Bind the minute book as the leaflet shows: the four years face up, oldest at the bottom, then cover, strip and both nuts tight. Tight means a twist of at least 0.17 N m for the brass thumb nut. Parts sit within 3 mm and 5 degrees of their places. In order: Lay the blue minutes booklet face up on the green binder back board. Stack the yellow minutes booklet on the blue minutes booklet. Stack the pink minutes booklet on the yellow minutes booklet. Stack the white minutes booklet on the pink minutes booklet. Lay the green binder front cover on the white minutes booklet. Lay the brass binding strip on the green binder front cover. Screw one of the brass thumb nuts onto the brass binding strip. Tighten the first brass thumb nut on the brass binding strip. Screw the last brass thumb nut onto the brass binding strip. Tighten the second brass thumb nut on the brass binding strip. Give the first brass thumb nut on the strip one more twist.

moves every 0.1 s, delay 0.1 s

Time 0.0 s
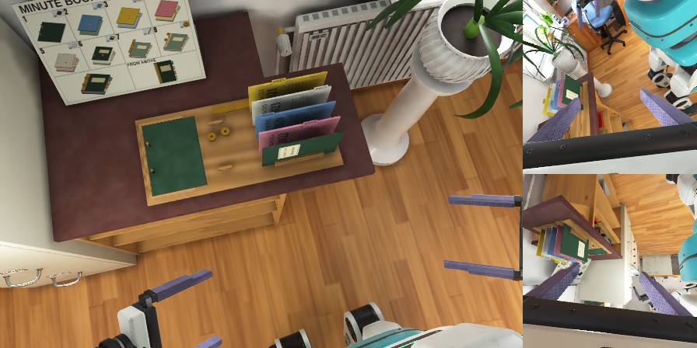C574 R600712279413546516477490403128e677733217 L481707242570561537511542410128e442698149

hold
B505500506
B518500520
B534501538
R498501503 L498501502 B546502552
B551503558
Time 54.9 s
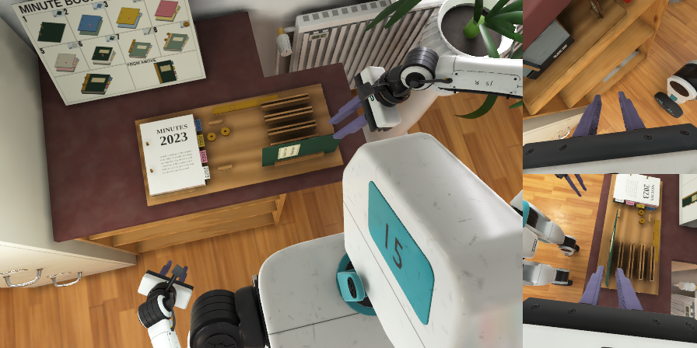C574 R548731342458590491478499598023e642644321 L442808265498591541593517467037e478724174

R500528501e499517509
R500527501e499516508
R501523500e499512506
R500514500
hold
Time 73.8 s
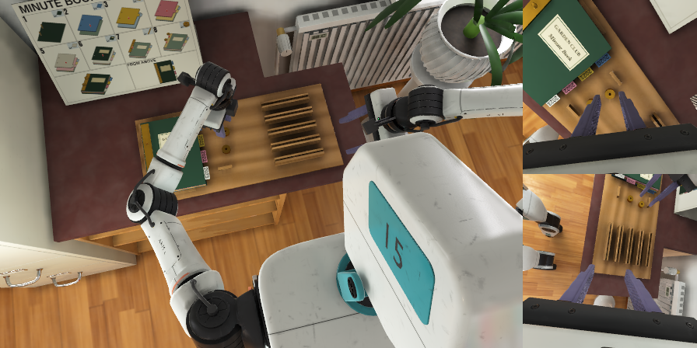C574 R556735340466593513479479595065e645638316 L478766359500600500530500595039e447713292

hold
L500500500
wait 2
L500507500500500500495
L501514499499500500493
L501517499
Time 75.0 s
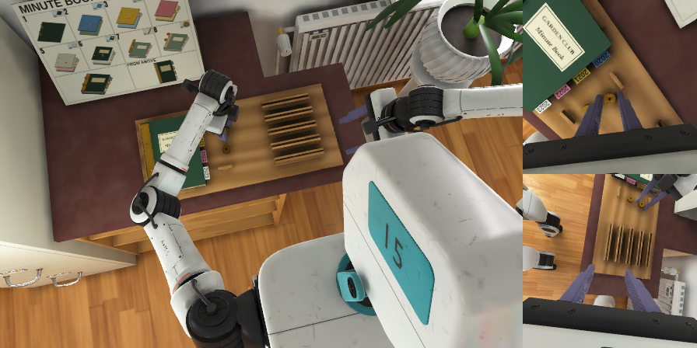C574 R556735340466593513479479595065e645638316 L478775358500600499530501595032e448716291

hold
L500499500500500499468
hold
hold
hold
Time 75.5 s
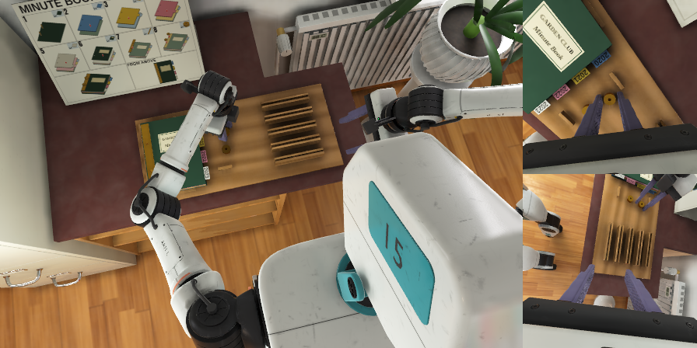C574 R556735340466593513479479595065e645638316 L478775358501600499530500595032e448716290

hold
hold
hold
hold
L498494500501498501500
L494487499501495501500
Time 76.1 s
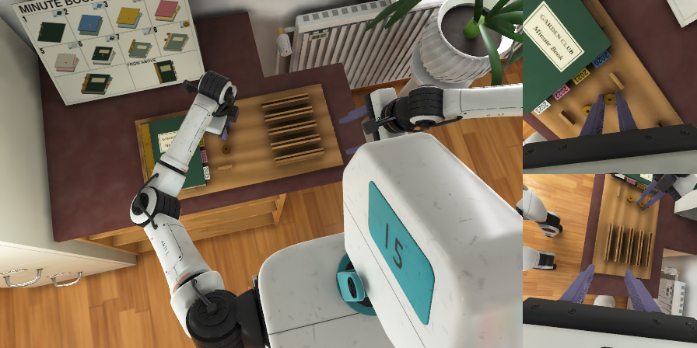C574 R556735340466593513479479595065e645638316 L478775358500600500530500595022e448716290

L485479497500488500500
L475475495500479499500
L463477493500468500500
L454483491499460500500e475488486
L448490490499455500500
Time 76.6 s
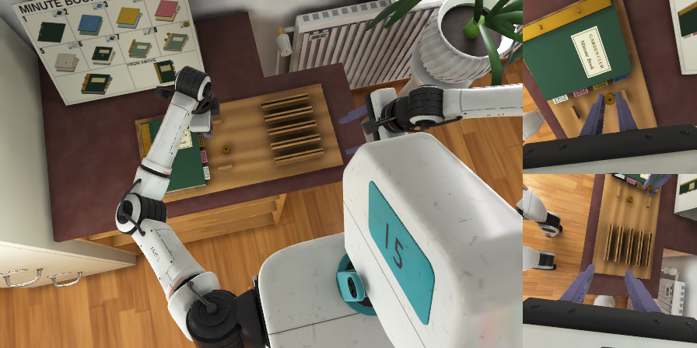C574 R556735340466593513479479595065e645638316 L465764356500600501490499600022e441713287

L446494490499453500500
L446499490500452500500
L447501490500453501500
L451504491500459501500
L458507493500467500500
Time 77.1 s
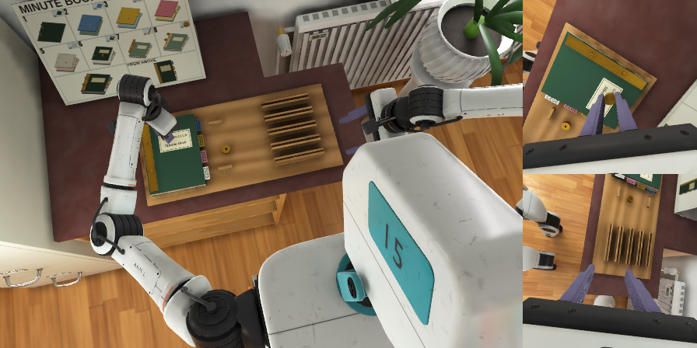C574 R556735340466593513479479595065e645638316 L436762350500600500417500556022e430710277

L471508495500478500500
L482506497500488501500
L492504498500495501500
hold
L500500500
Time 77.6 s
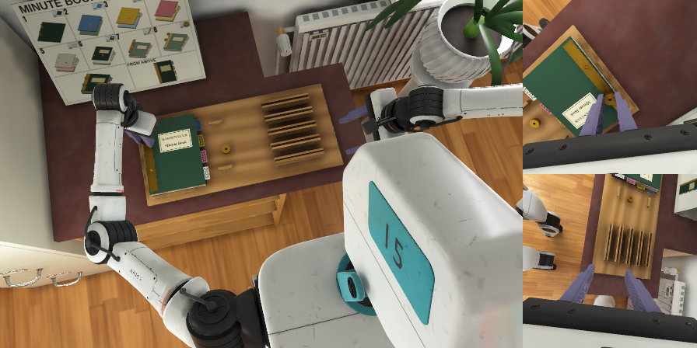C574 R556735340466593513479479595065e645638316 L424765348500600500404500529022e427711273

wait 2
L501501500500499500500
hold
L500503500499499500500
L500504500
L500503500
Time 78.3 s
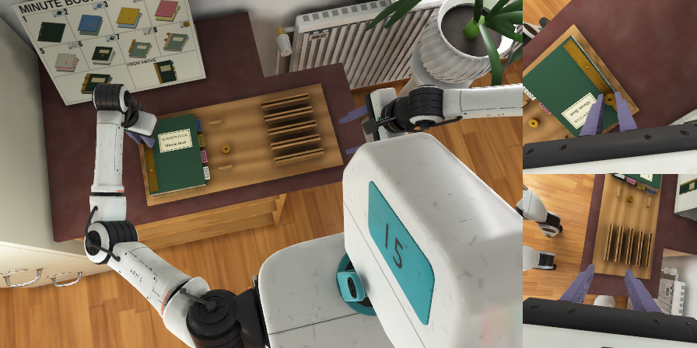C574 R556735340466593513479479595065e645638316 L424766347500600500404500528022e428711274

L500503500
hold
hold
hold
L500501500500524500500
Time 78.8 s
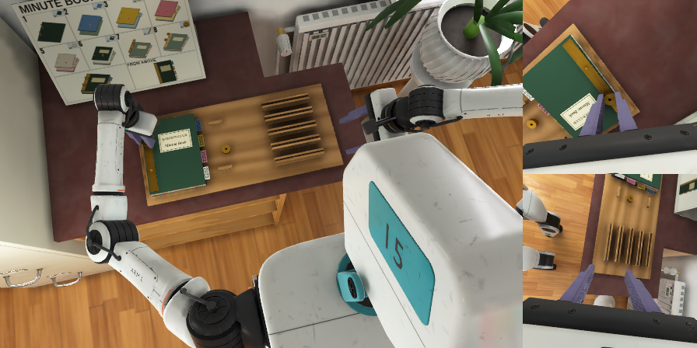C574 R556735340466593513479479595065e645638316 L424767348500600499404500528022e428711274

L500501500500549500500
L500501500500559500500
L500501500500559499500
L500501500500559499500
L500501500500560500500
